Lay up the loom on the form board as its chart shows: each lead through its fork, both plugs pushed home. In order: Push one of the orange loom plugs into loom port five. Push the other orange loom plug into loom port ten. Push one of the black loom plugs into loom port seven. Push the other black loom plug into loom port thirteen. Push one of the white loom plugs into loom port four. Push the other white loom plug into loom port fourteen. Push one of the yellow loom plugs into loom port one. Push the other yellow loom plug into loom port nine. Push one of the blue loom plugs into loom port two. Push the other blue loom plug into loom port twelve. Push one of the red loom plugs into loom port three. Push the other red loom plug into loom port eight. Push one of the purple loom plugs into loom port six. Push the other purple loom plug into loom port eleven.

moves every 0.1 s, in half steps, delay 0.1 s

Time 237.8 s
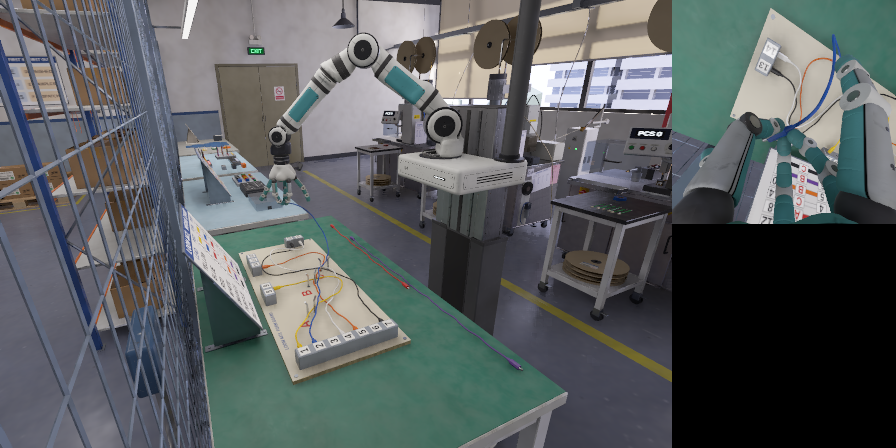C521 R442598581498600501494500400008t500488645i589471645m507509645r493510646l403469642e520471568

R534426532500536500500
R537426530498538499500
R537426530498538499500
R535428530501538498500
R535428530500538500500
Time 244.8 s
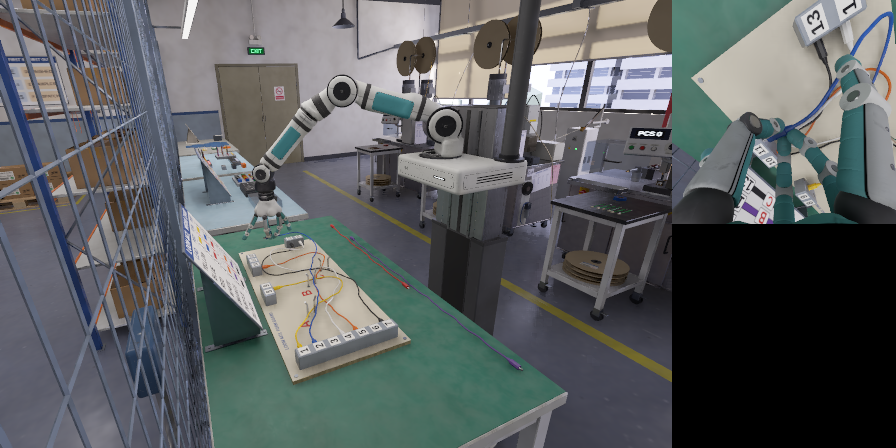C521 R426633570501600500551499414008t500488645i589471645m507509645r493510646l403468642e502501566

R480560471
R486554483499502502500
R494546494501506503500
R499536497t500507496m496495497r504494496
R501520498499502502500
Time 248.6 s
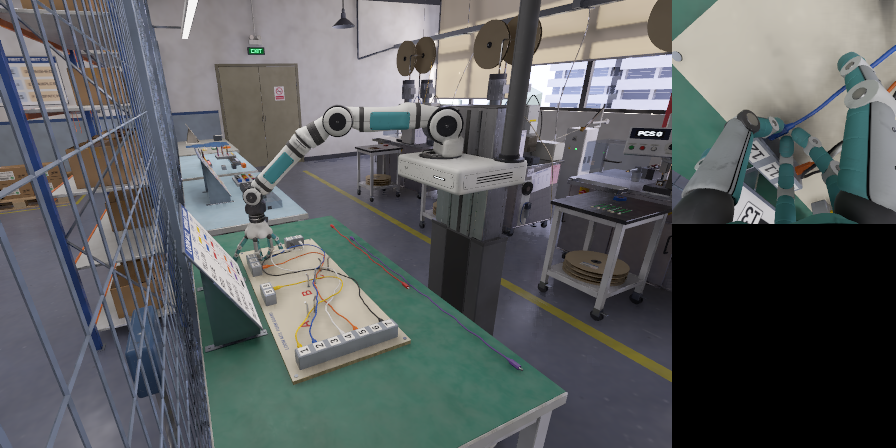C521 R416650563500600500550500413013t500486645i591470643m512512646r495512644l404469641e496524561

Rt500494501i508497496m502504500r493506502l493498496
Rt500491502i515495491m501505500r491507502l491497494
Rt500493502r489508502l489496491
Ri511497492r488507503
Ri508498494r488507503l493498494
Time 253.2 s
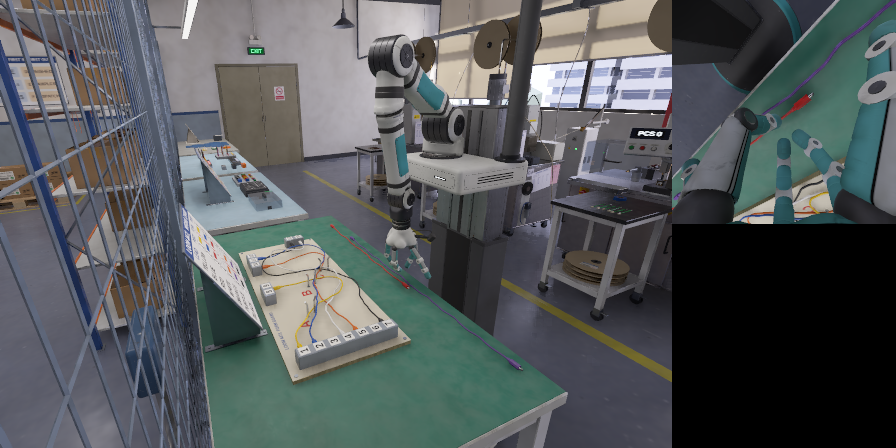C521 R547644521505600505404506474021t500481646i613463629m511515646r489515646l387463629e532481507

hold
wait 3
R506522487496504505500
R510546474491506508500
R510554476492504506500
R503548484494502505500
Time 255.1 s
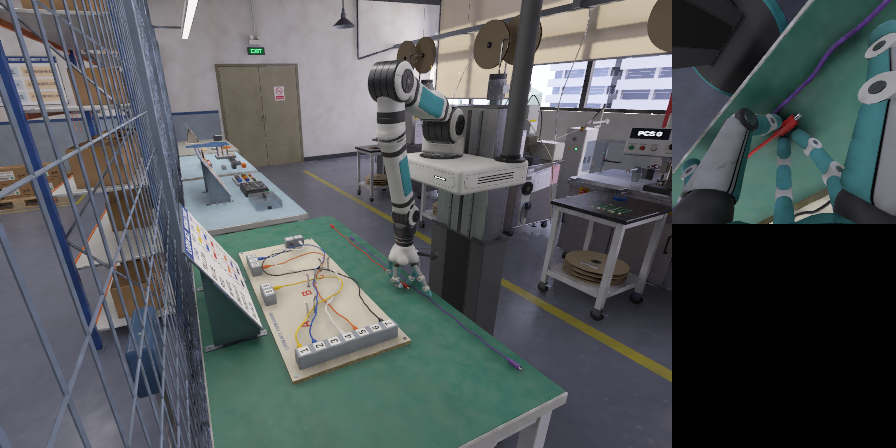C521 R547657515500600500403500476019t500482646i613463629m511514646r490514646l387463629e531496497

Rt500511494i499501502m494492495r506492495l502501502
Rt500516490i496501504m491487491r509488491l505502505
R499500502t500516490i494502505m491487491r509488491l507503506
R499480502t500518489i494502505m491486491r510487491l507502506
R501460503t500518488i494502505m490486490r510487490l506502505
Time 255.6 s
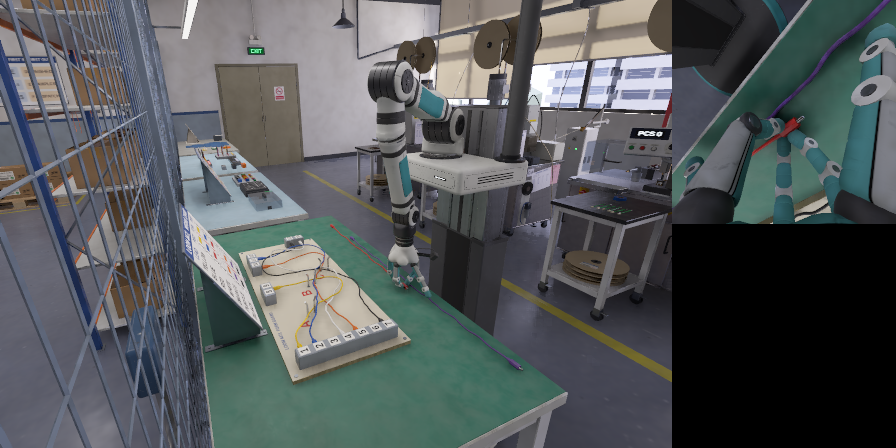C521 R547658515500600500403500476008t500488645i610464632m507510645r493509645l391465632e531496497

R501454503t500518488i494502505l506502505
R501458503t500517489i494502505m491486490r509487491l506502505
R501474503t500516490i494502504m491487491r508488492
Rt500515490i494502504m492488491r508489492
Rt500514491i494502504m492488492r507489492
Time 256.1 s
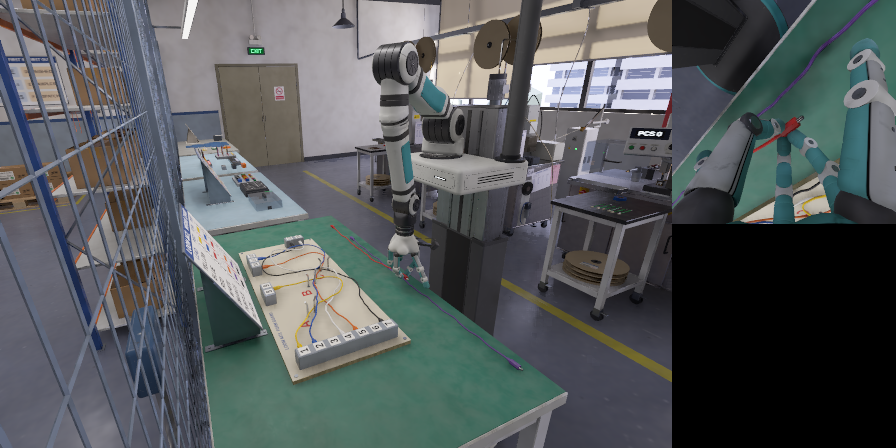C521 R547648515500600500403500476007t500488645i601467639m507510645r493509645l399467639e534485501

Ri494502504m493489493r507490493
R499494502t500513492
R491472495503500497500i498501501m493490493r506491493
R479450487508500494500t500512493m494490493r506491494
R451450470
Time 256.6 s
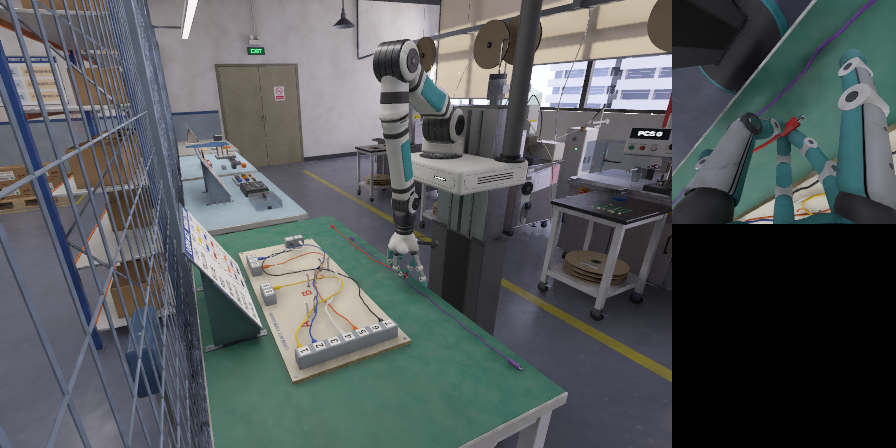C521 R546646515501600501403502476008t500488645i594469644m507510646r493509645l400468640e535482503

R426466454i499500500r506492494
R412482447t500512493i498501501m494491494
R407490444497500501500t500511493i497501501m495491494
R407492444494502500500i497501501r505492495
R407492444490502497500
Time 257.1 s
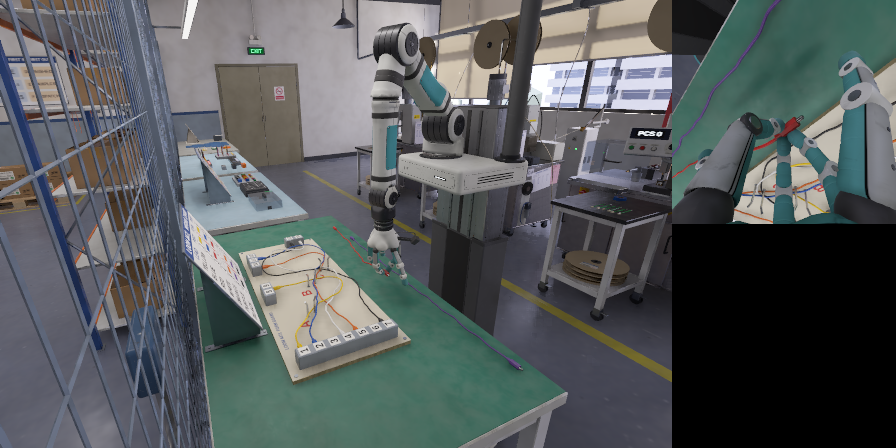C521 R527638502503600503403503476008t500488645i592470644m507510645r493509645l400468640e535474511

R408494444490500497500
R408494444492500500500
R408492444491500501500
R407492444493500502500
R407494444494500500500
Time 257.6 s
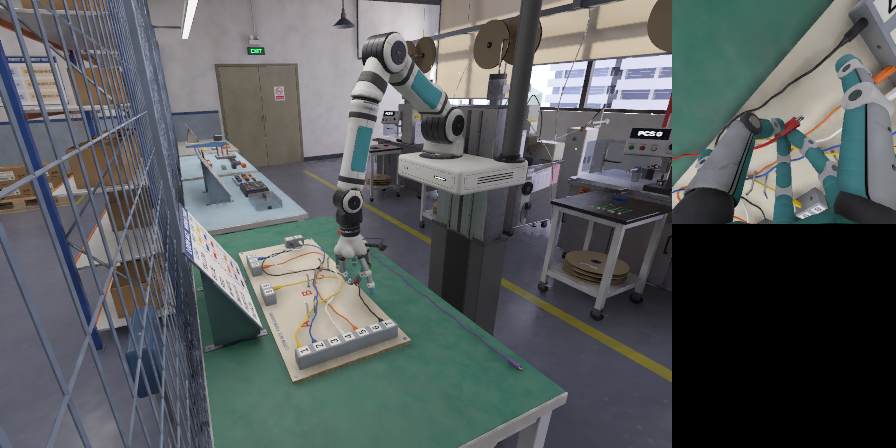C521 R501636486505600495403503477008t500488645i590471645m507510645r493509645l400468640e528479514

R408494444494500500500
R413498443491500501500
R422506446491500501500
R452526460492500500500
R482542471492500498500
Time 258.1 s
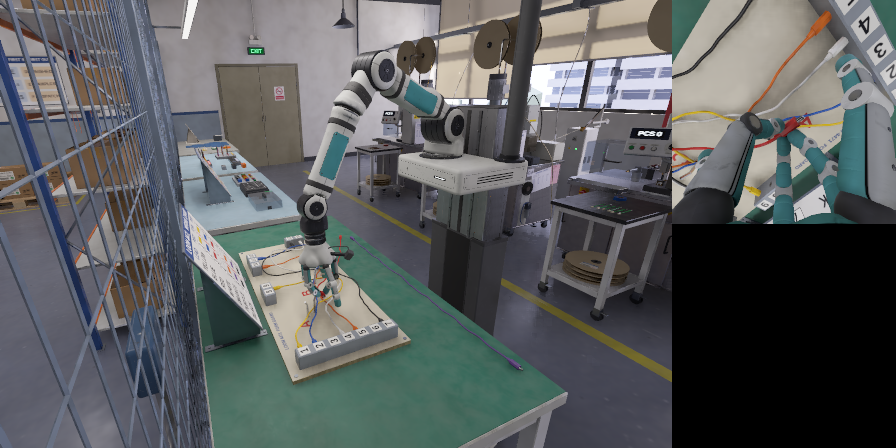C521 R477636470505599489403502476008t500488645i590471645m507510645r493509645l400468640e521490512

R505542470492500498500
R516532463
R524518451
R529504440499500502500
R527500435507500504500
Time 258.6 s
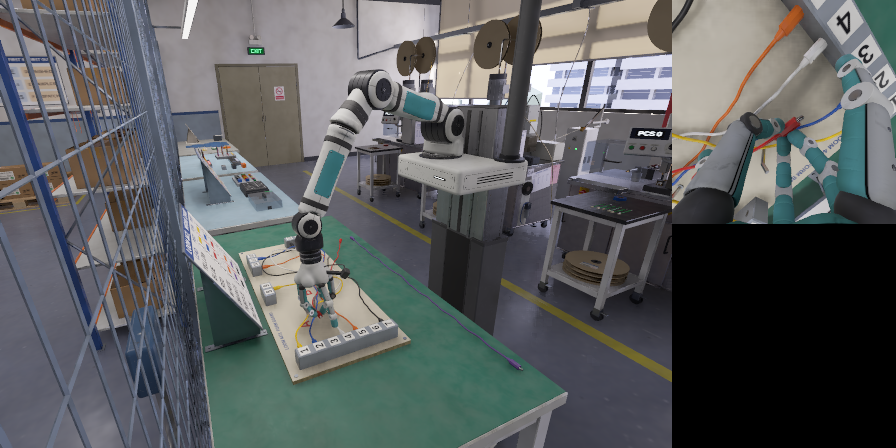C521 R477646459507599485403503476008t500488645i590471645m507510645r493509645l400468640e520501506

R520502437515500507500
R514516454518498510500
R510528476518496510500
R507520492513496506500
hold
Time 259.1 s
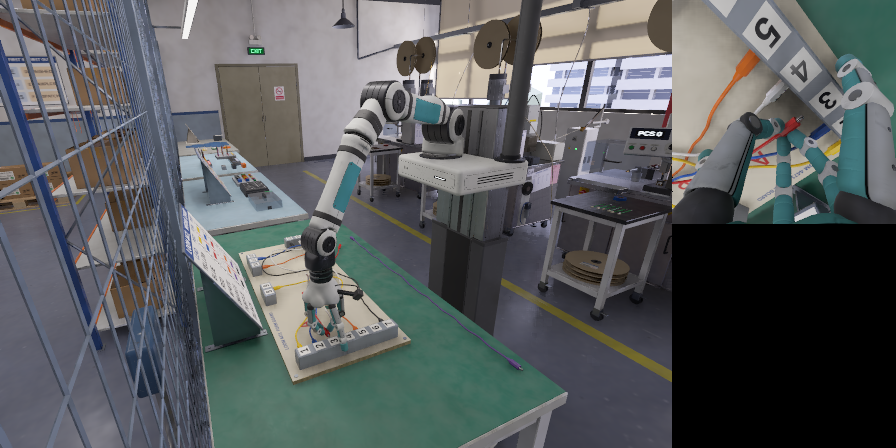C521 R482650445501600498403500475008t500488645i590471645m507510645r493509645l400468640e526509496

hold
hold
hold
hold
R504500495500498500500t500518488i501500500m491485489r509487490l499500499
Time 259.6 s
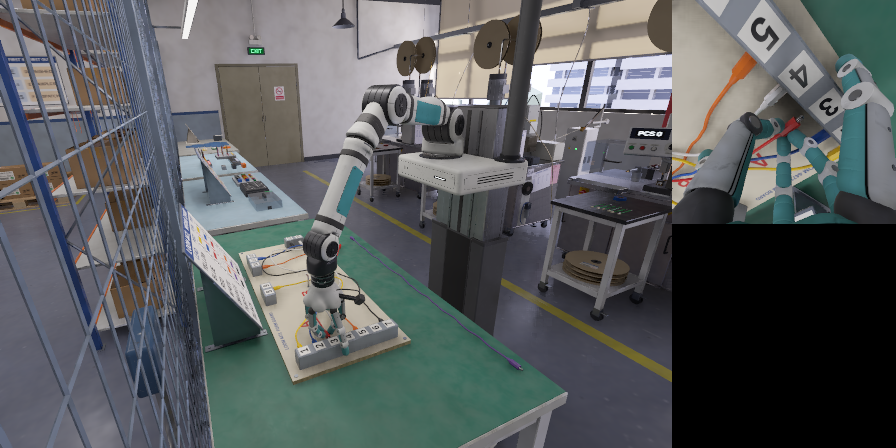C521 R482650445500600500403500474008t500488645i590471645m507510645r493509645l400468640e527510495

R505500489500496500500t500525482m488481484r512482485
R507498485500496500500t500525481l501500500
R507496483i499500500m486481484r513482484l503501502
R509496478l505501503
R510496469l505502503
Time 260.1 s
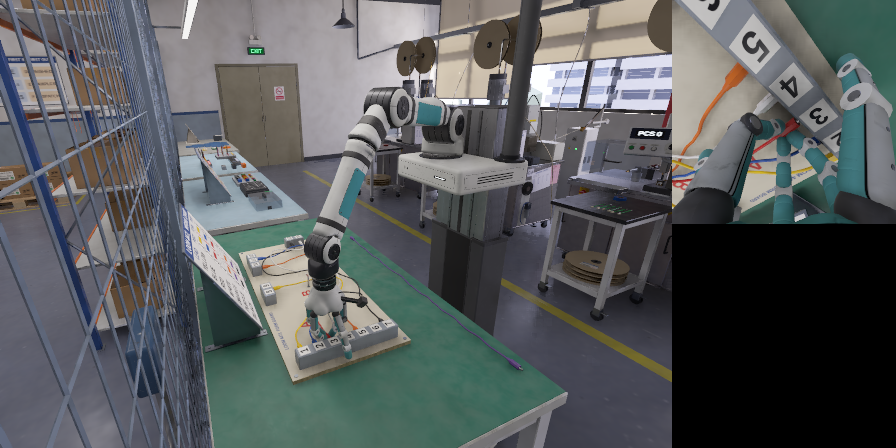C521 R484651442500600501404500472006t500489645i590471645m506510645r493509645l402468641e528512493

R508496473i499500500m488481485l503501502
R504496487
R499496497l502501501
R498496506r515482484l501500500
R499496504
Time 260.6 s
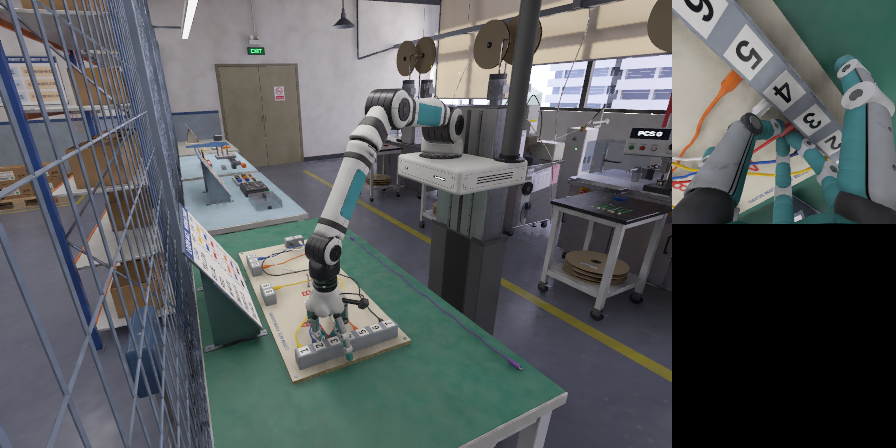C521 R484651440500600501404500472006t500489645i589471645m504510645r492509645l406470644e529513492

Rl501500500
Rl503501501
hold
Rt500524482i501500500
Rt500517488i507498497m493487490r510487490l495498498
Rt500504496i515495491m500497497r503498497l487496492
Rt500494501i518494489m506505501r497505501l483495489
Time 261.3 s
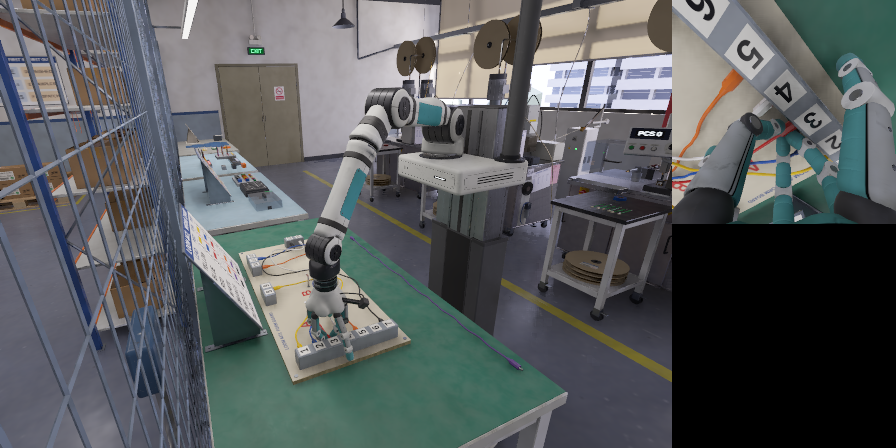C521 R484651440500600500404500472006t500489645i592470644m505510645r492509645l407470643e529512493

Rt500493502i517495488m506506502r496507502
Rt500493503i512496491m507506503l489496491
Rt500496501m508505503r498503501l493497494
R500498500t500499500m509505503r500501500
hold
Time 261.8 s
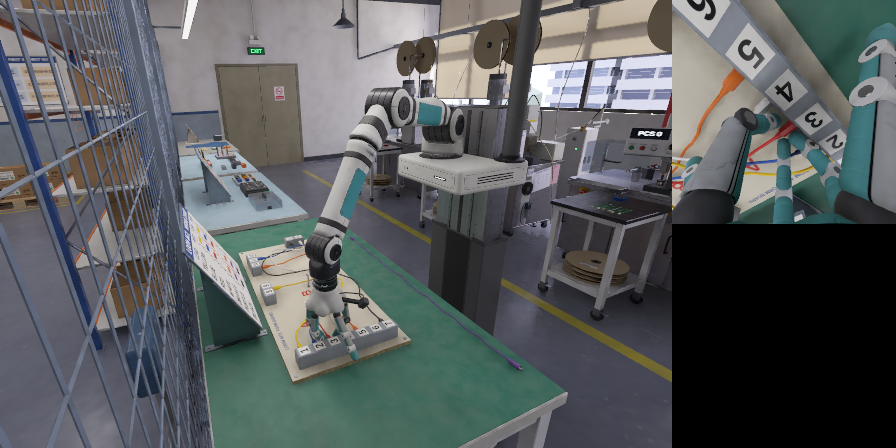C521 R484650441500600500404500472019t500481647i612464630m507513645r489515647l389464630e529512493

Rm510505504
hold
R500492500m511505504
R500468500
R501442504m511503503
R503432532500500500500m505500501
R504440566501502498500m496497498
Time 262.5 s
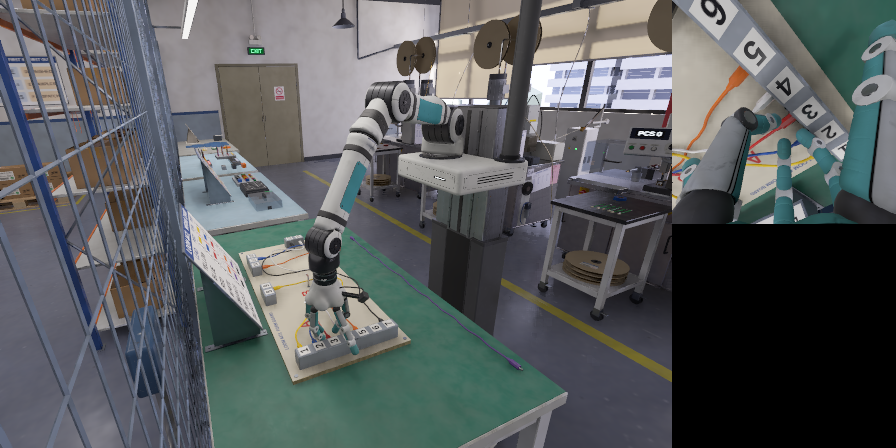C521 R484645440500600500404500472026t500481647i613463629m517518649r489515646l387463629e529507494

R504464594501504498500m493497498
R506488607500504500500
R509500612500504500500
R509500612500506500500
R509500614502506501500
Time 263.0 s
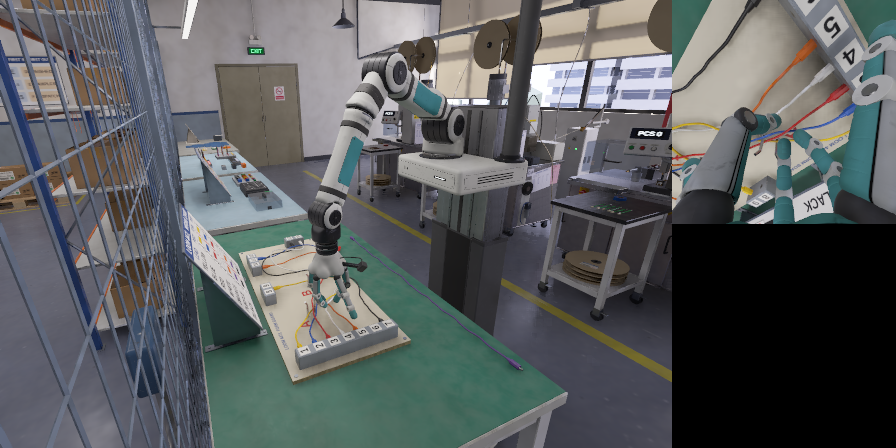C521 R485637465500600499403500475022t500481647i613463629m512516647r489515646l387463629e527490505

R507500613502504501500
R507500611501504498500
R509500612501506498500
R509500614
R509500614502504501500
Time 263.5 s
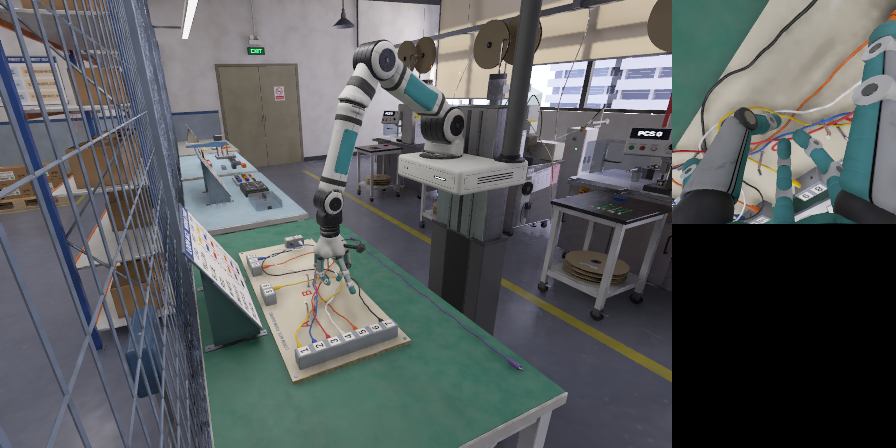C521 R487637495500600499402500480022t500481647i613463629m512516647r489515646l387463629e523482519

R507500611502506501500
R507500611500506500500
R507500611500504500500
R509500612502504501500
R509500612502504501500
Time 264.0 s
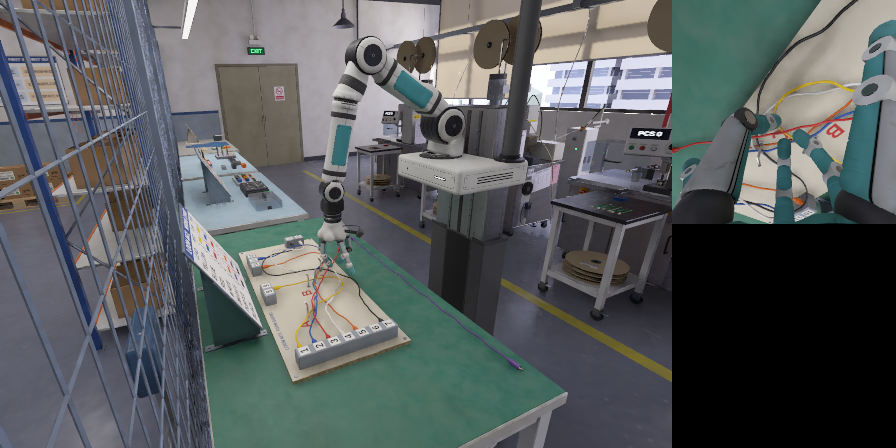C521 R489638525500600499401500484022t500481647i613463629m512516647r489515646l387463629e517478536

R509500612500506500500
R507502613500506500500
R507502613502504501500
R507500611502504501500
R510500610502506501500
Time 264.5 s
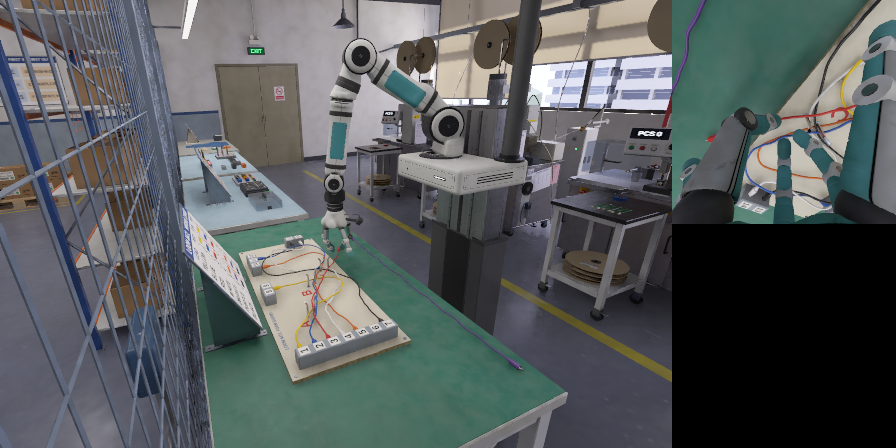C521 R491638556500600499401500488022t500481647i613463629m512516647r489515646l387463629e514477557

R510502610
R508506609502504501500
R507512605500504500500
R506520596501504498500
R505524577
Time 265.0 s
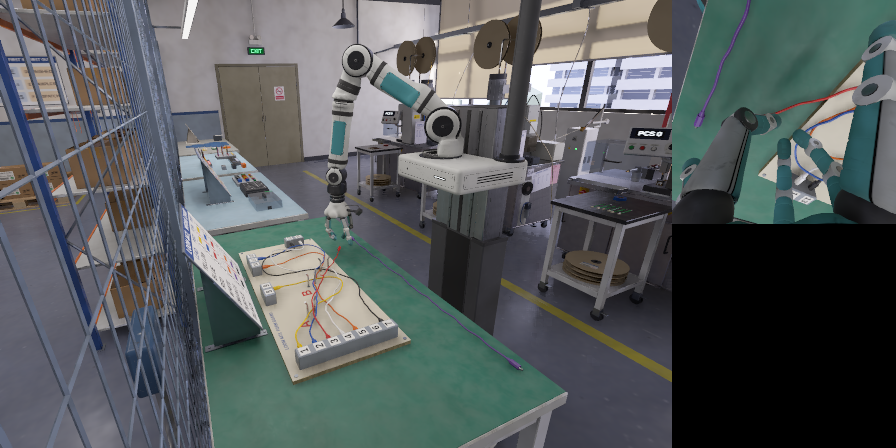C521 R493640585500600499400500493022t500481647i613463629m512516647r489515646l387463629e516478579

R506520556502502501500
R505512531
hold
hold
hold
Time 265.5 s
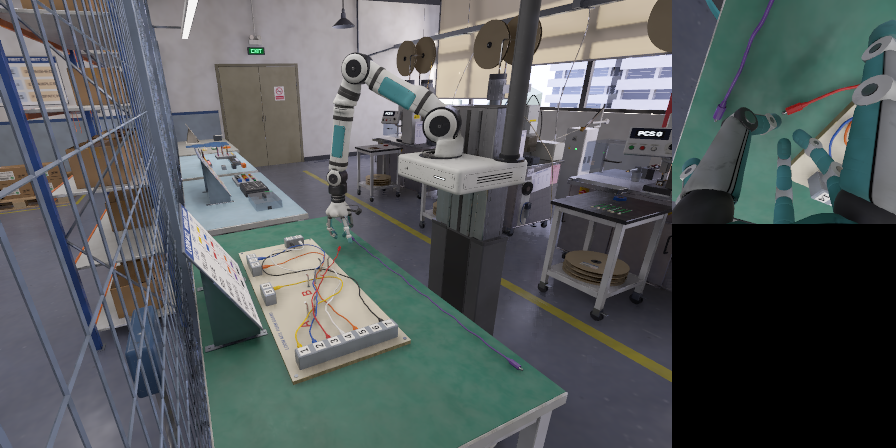C521 R494645598500600499400500494022t500481647i613463629m512516647r489515646l387463629e516483589

hold
hold
hold
hold
R500514485
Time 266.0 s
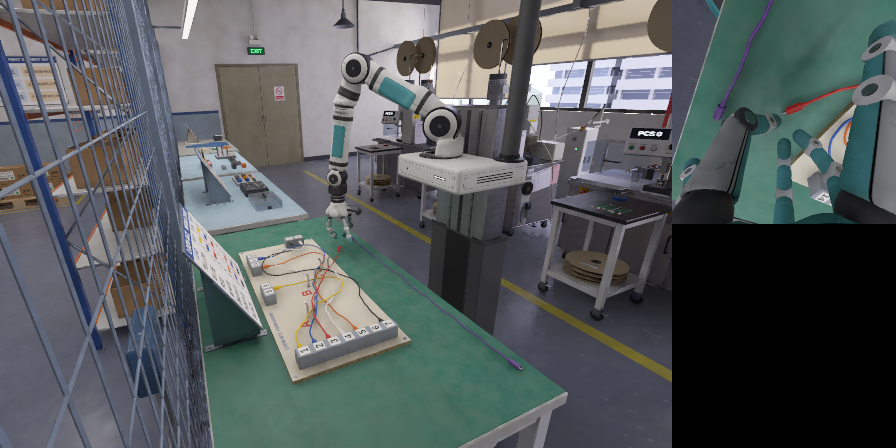C521 R494644598500600500400500494022t500481647i613463629m512516647r489515646l387463629e516483589

R500530473500502500500
R499538470
R498540474500502500500
R501534484
R502526492501502503500
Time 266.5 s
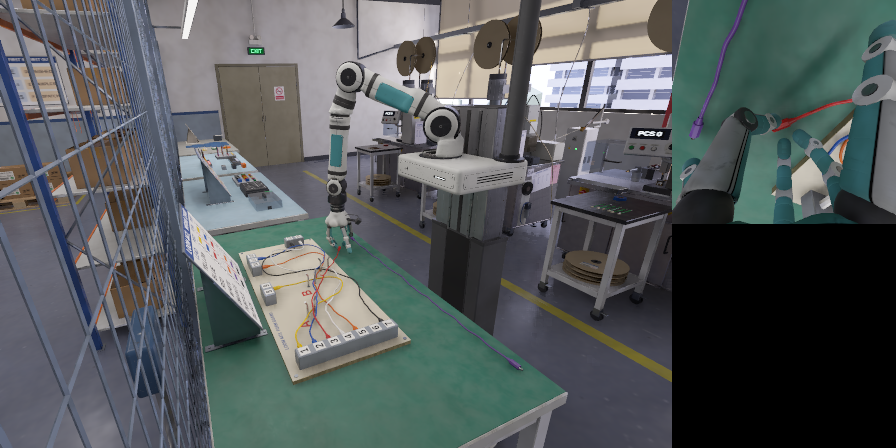C521 R493654592501600500400501496022t500481647i613463629m512516647r489515646l387463629e511490586

R503520499
R502516501500500500500
R502508501
hold
hold
